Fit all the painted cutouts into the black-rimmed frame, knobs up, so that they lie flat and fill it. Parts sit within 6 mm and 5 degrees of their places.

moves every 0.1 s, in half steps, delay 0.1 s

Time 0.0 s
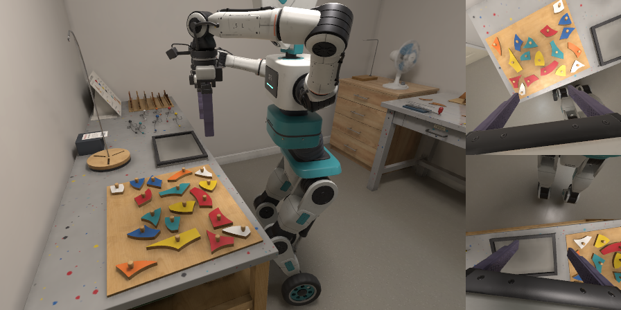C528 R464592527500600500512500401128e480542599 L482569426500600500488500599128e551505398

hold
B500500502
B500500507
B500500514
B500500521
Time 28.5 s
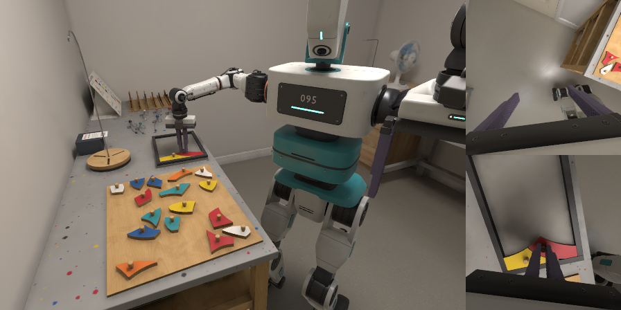C528 R439636519499600500600501498013e501560561 L575569330500600500422500562128e645505358

hold
hold
hold
hold
hold
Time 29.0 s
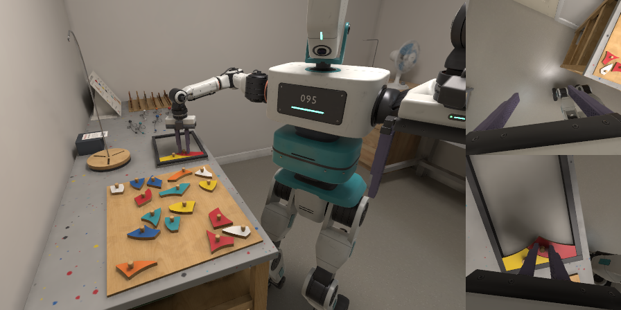C528 R440636519500600500600500498027e501560561 L575569330500600500422500562128e645505358

hold
R499486499
R499470499
R497452497500496500500
R493440493500490500500e493498498
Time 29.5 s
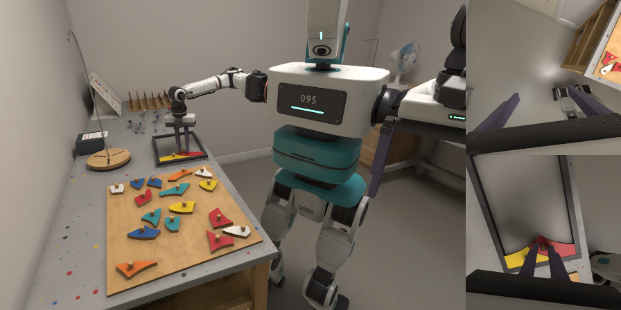C528 R440633518500600500600500498027e501559561 L575569330500600500422500562128e645505358

R484444474503478500500e465500488
R473458455507464502500
R461478435510446502500
R453492424513432502500
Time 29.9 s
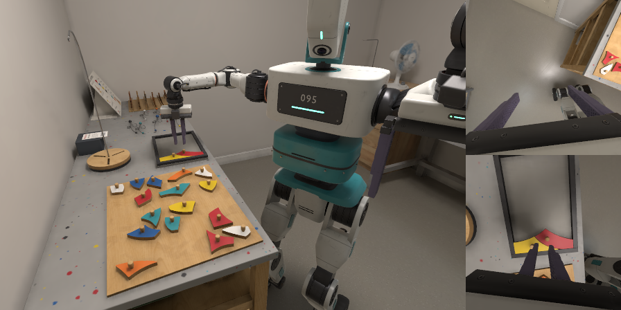C528 R436622513499600502599501514027e495558559 L575569330500600500422500562128e645505358

R448498415512426505500
R445500412509426508500
R445500412508426509500
R445500412507424510500
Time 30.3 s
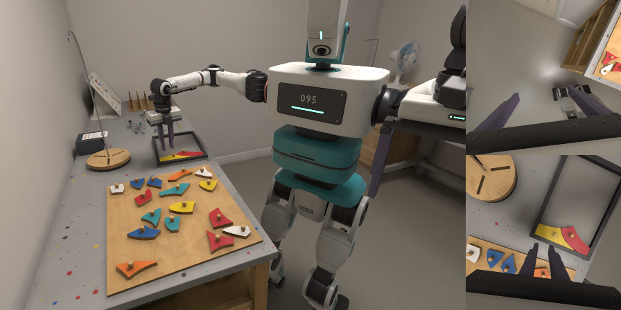C528 R425621495493599509578500563027e476554549 L575569330500600500422500562128e645505358

R447500411505424512500
R448500412505426512500
R448498415504428513500
R451498418501432513500
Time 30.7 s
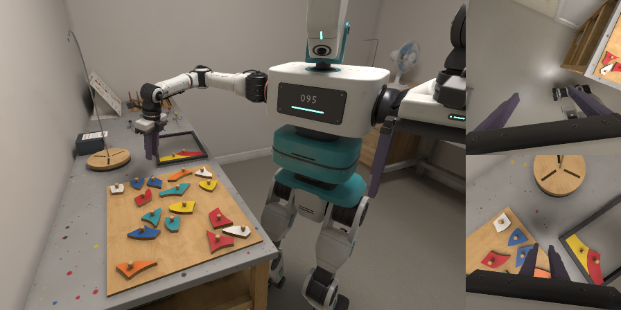C528 R414621476481598507531500595027e463554537 L575569330500600500422500562128e645505358

R460500431499442511500
R466504447498454510500
R478516466498470507500
R488528481498482504500
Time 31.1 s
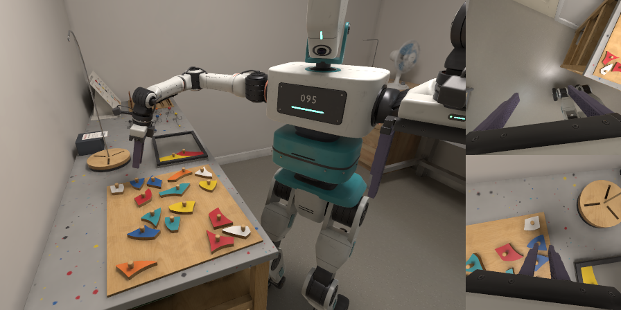C528 R405621460472596497488500599027e457554530 L575569330500600500422500562128e645505358

R495532491
R497528497
R500522500
R500514500
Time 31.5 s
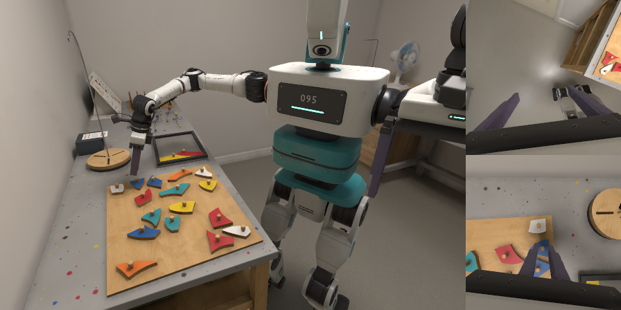C528 R403627458471596494480500598027e457554528 L575569330500600500422500562128e645505358

hold
hold
hold
R503512500
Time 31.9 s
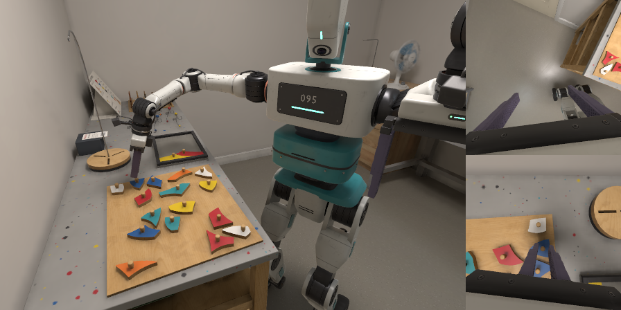C528 R403629458471596494480500598027e457555528 L575569330500600500422500562128e645505358

R503522500
R500530500500498500500
R500528500
R500522500
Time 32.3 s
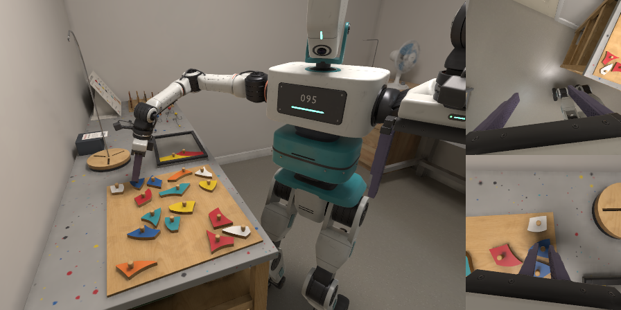C528 R403634458471596494479500598027e456555528 L575569330500600500422500562128e645505358

R500512500
R500504500
hold
R500500500500500500474
hold
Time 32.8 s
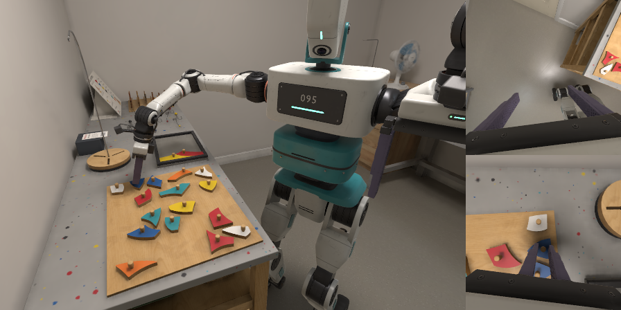C528 R404636458471596494479500598027e456555528 L575569330500600500422500562128e645505358

hold
hold
hold
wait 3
R500486500
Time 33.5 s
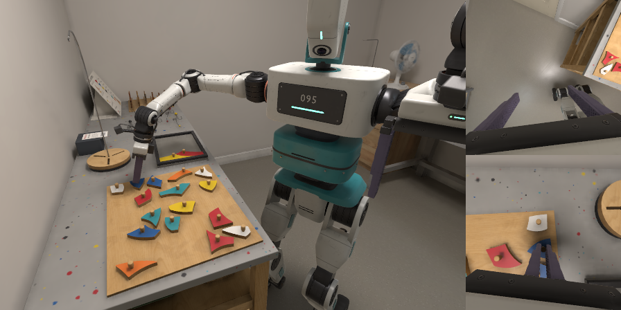C528 R403636458471596494479500598013e456555528 L575569330500600500422500562128e645505358

R501470501
R503450503500502500500
R505436509500506500500
R517438528500518500500
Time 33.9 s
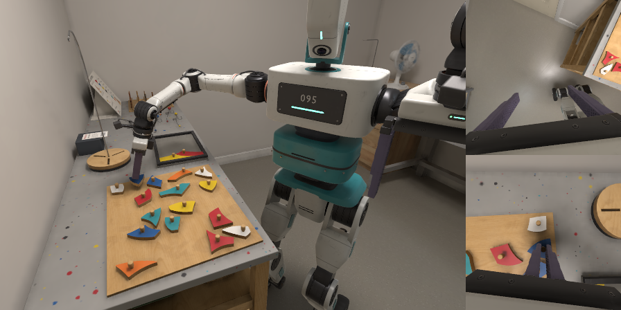C528 R404630458471595494480500598013e457555529 L575569330500600500422500562128e645505358

R533452549501534499500
R548472575501550499500
R561488596501564499500
R569496607500572500500
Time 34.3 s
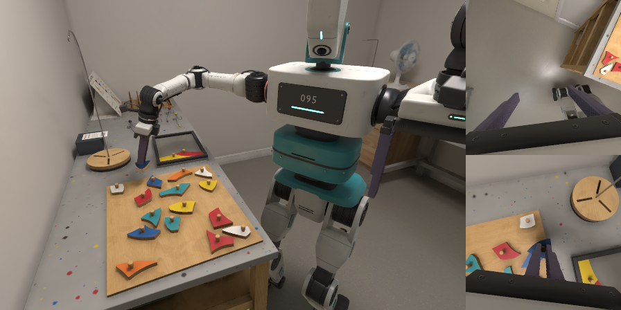C528 R410620468470595501503500600013e462553536 L575569330500600500422500562128e645505358

R573500612501574499500e560496559
R576502615500576497500e568502558
R577502613500578497500
R577502613500578497500
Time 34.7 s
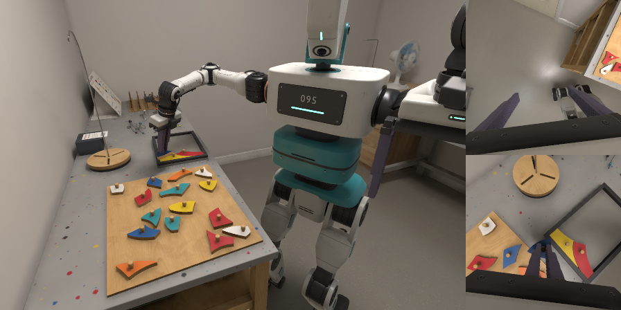C528 R426619492475595516555501584013e476552549 L575569330500600500422500562128e645506358

R577502613501576499500e581496543
R573502606501572499500e584500537
R567504596501564499500e579498529
R552514579501552499500
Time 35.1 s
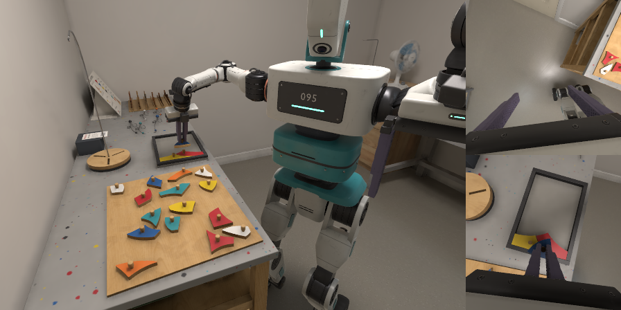C528 R442619516487596526591501542013e494551559 L575569330500600500422500562128e645505358

R539522559501540499500
R525528537501526499500
R513528518500512500500
R504520507500504500500
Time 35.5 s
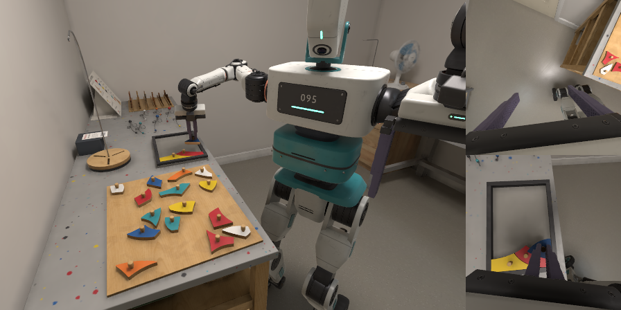C528 R451623529496596529599500512013e506550562 L575569330500600500422500562128e645505358

R500512503
R499506499
hold
hold
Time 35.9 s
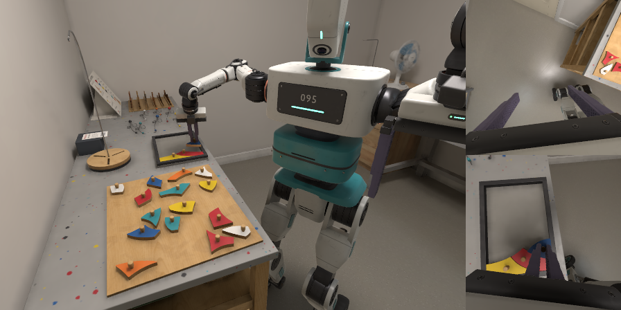C528 R451627530497596529600500510013e506550563 L575569330500600500422500562128e645505358

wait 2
R501506499
R500514497
R499520499
R500522500e497508500
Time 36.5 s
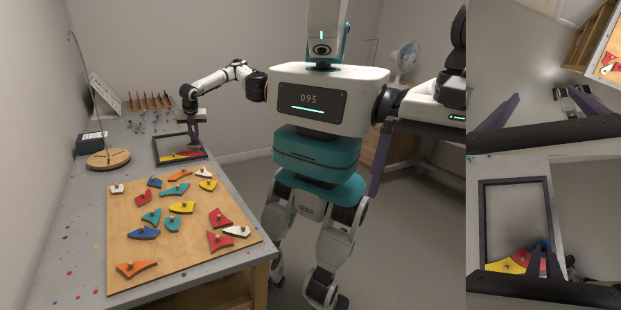C528 R451628530497596529599500510013e505550562 L575569330500600500422500562128e645505358

R500522500
R500520500
R500518500
R503516497
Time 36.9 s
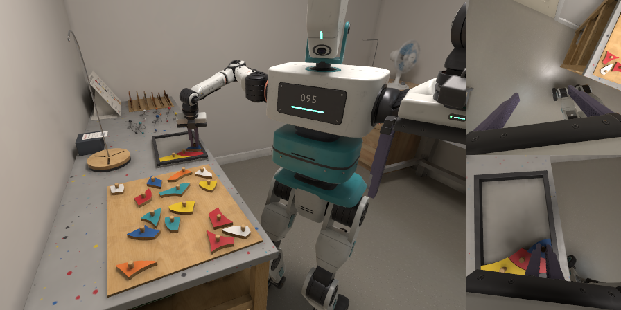C528 R451633530497596529600500510013e504551562 L575569330500600500422500562128e645505358

R504510496
R507506496
R506502497
R503500497
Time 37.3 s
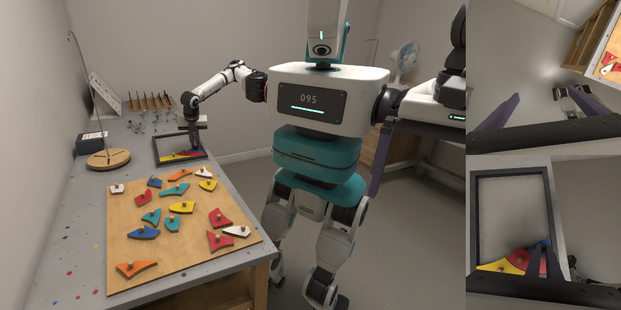C528 R452635529497596529600500510013e504551562 L575569330500600500422500562128e645505358

hold
R501500499
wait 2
R501500499499500499514
hold
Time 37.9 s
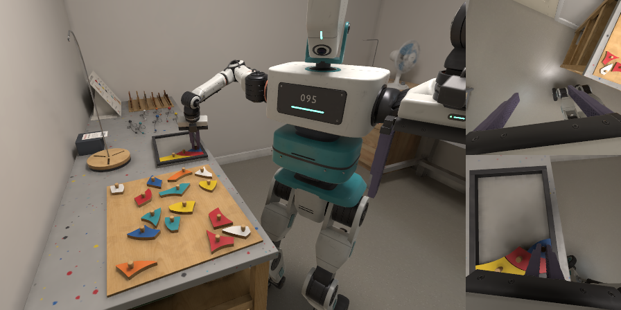C528 R452635529497595530599500510013e504551562 L575569330500600500422500562128e645505358

hold
hold
hold
hold
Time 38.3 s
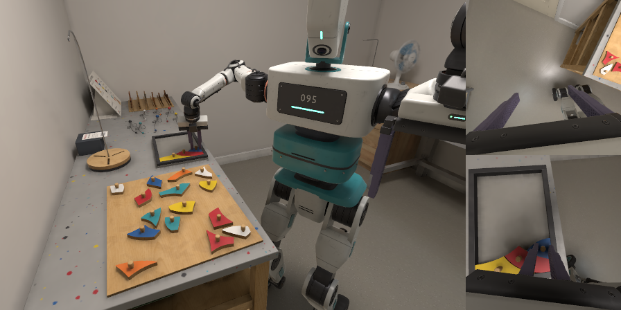C528 R453635528497596529599500510027e504551562 L575569330500600500422500562128e645505358

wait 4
R500486500
R500470500
R500450494500498500500e510504502
R500440482497494500500
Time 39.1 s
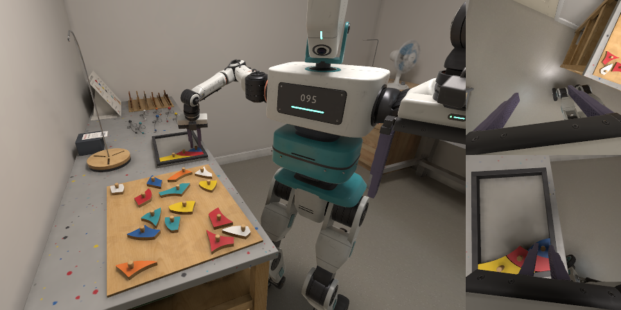C528 R453632528497596529599500510027e505551562 L575569330500600500422500562128e645505358

R503448452493486498500
R506464422489476497500
R512482390483466496500
R520496369481458493500e436514482
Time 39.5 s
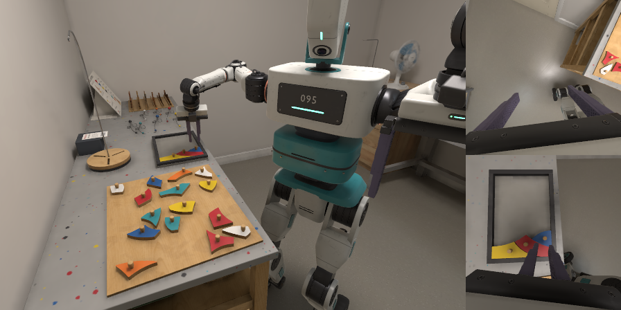C528 R453621519495597524598500521027e503552562 L575569330500600500422500562128e645505358

R530500366479456492500e428516473
R538500372479458489500e427512469
R542502390482464489500e435506469
R538506413486470491500e446504473
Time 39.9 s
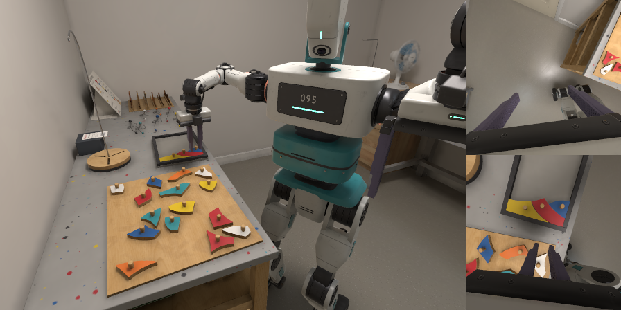C528 R459620491496600508587500550027e488554556 L575569330500600500422500562128e645505358

R527518441489480494500
R518532463493488495500
R509536484
R502532496
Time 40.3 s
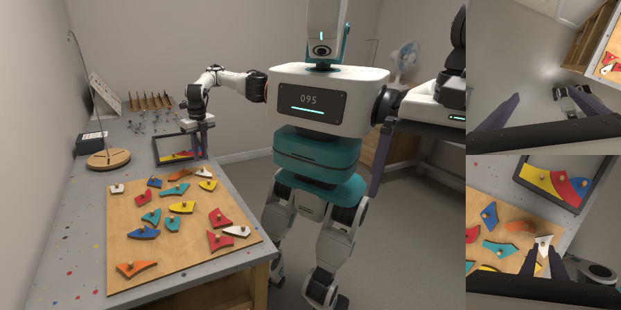C528 R466624477500600501577500564027e478554551 L575569330500600500422500562128e645505358

R500524500
R500514500
R500506500
hold
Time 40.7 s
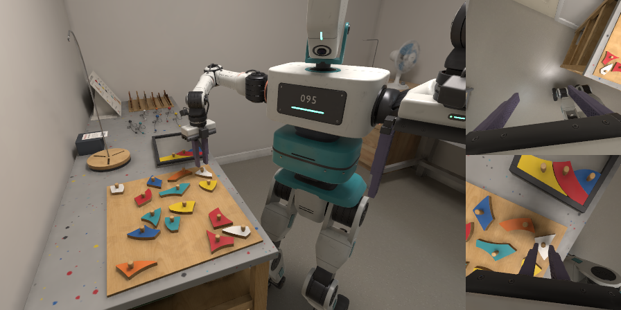C528 R466630476500600500577500564027e477554550 L575569330500600500422500562128e645505358

hold
hold
R499510501
R499522501
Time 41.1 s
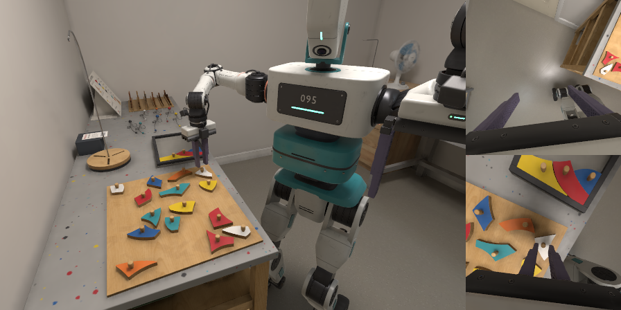C528 R466630476500600500577500564027e477553550 L575569330500600500422500562128e645505358

R499530501
R499528501
R500520500
R500512500
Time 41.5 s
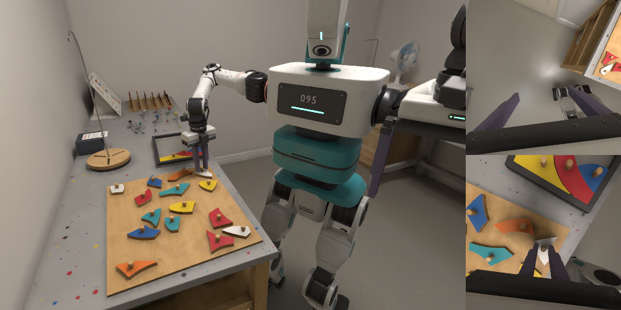C528 R466636477500600500577500564027e476553549 L575569330500600500422500562128e645505358

hold
hold
R500500500500500500474
hold
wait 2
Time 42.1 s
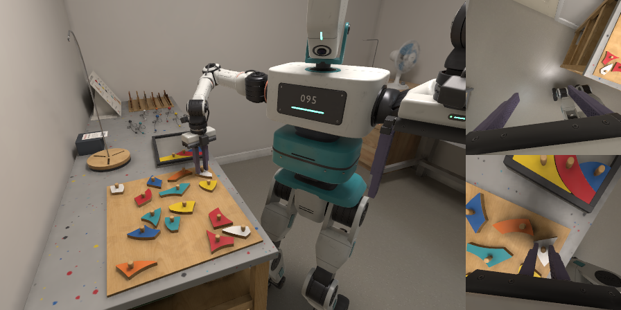C528 R466637477500600500577500564027e476553549 L575569330500600500422500562128e645505358

hold
hold
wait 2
R500484500
R500468500
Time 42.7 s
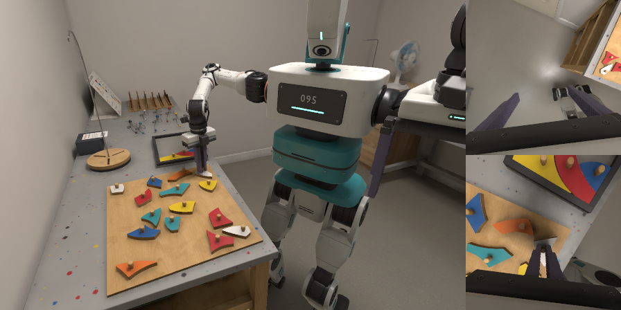C528 R466637477500600500577500564013e476553549 L575569330500600500422500562128e645505358

R497446503500498500500e516510512
R490434509500494500500
R469440525500484500500
R447456542500472500500
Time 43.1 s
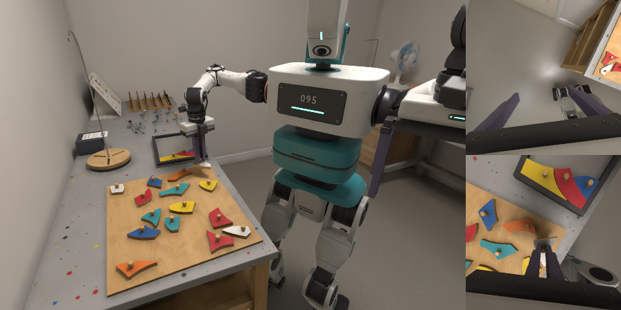C528 R464625478500600500574500567013e479554551 L575569330500600500422500562128e645506358

R421474565500458500500e536504519
R402490579500450500500e530504516
R390498587501444501500e518504508
R387500590503442503500e503498503
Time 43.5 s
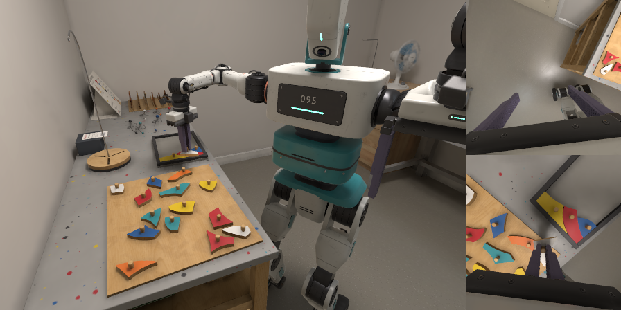C528 R446620492501600499549500587013e486555556 L575569330500600500422500562128e645506358

R393502587501444501500e495498497
R399504582501448501500e485502492
R415512567501456504500
R435522550503466503500
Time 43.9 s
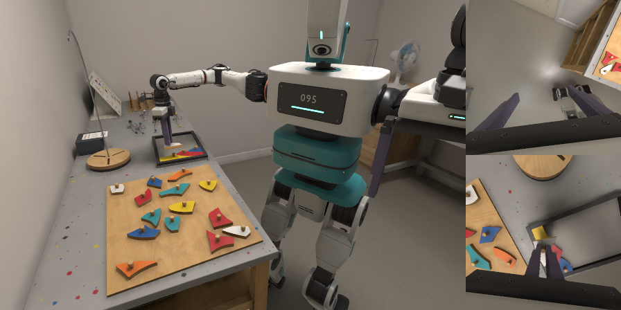C528 R424620511502600499511501599013e485555555 L575569330500600500422500562128e645505358

R457528533503478503500
R478530517501488501500
R491522508
R497514503
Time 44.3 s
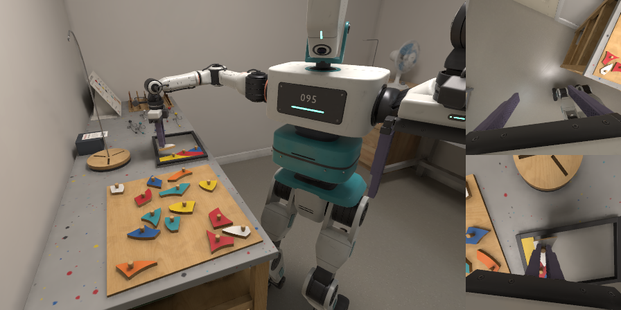C528 R416626517501600500497500600013e482554553 L575569330500600500422500562128e645505358

hold
hold
hold
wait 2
R500506500
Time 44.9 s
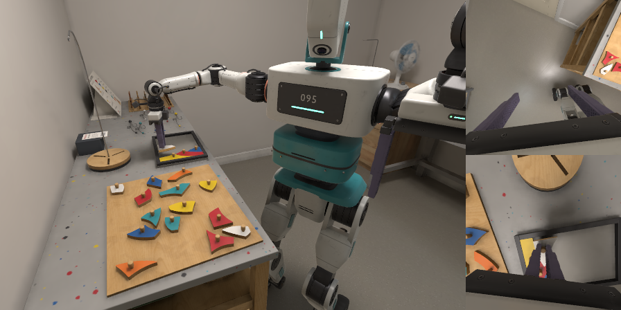C528 R416627517501600500497500600013e481554553 L575569330500600500422500562128e645505358

R500514500
R500520500
R500524500
R500522500
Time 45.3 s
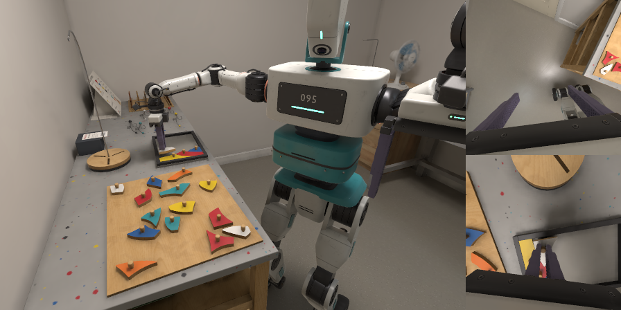C528 R416630517501600500497500600013e481554553 L575569330500600500422500562128e645505358

R500520500e499506499
R500518497e499510499
R499516496e500502500
R499510493e499500499
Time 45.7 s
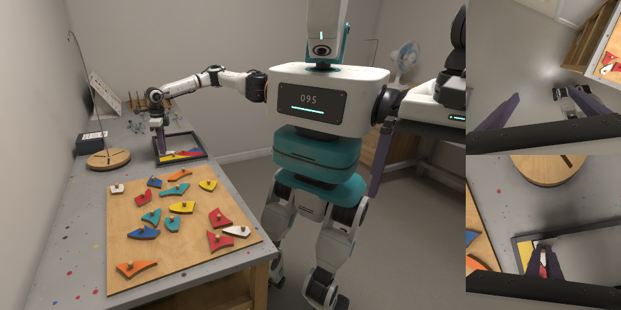C528 R416635516501600500497500600013e481555552 L575569330500600500422500562128e645505358

R500506492
R500502492
R500500494
hold
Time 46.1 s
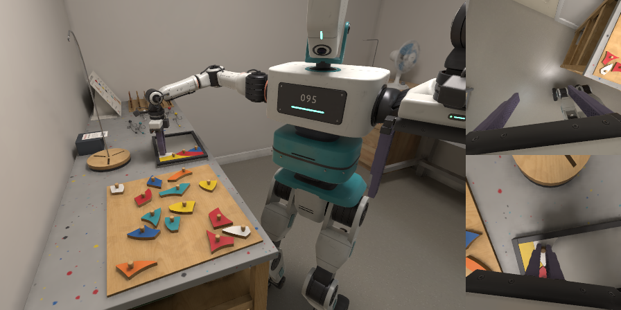C528 R416636515501600500497500600013e480555552 L575569330500600500422500562128e645505358

hold
R500500497499500501514
hold
hold
R500500497500500500500
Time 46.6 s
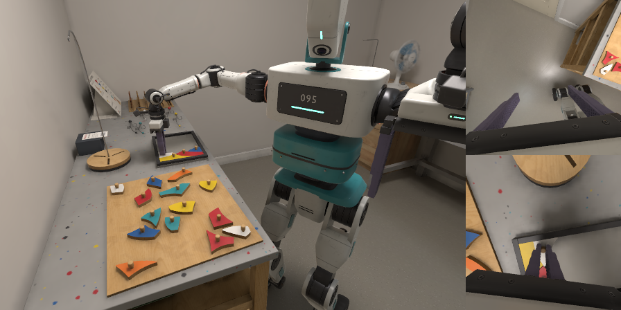C528 R416636515500600500497500600013e480555552 L575569330500600500422500562128e645505358

hold
hold
hold
hold
R499488501
